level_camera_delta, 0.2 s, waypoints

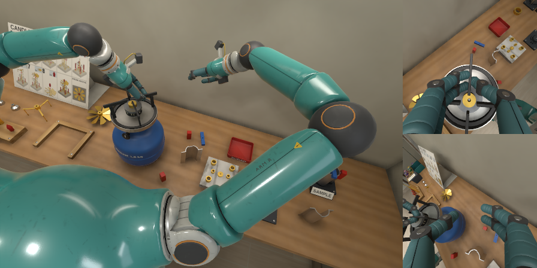R 41 442 599, -55 70 45, 81 31 50, 40, tips 0 -29 146, 12 28 147, -12 28 147. L -146 475 514, 41 89 22, 48 0 -88, 0, tips 0 8 144, 12 -7 146, -12 -7 146. Camera 1502, 9 79 61, 99 -11 0

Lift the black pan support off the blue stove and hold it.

R500500500500500500499t500500500i500500500m500500500 L500477500500500500500t500465475i500528483m500528483
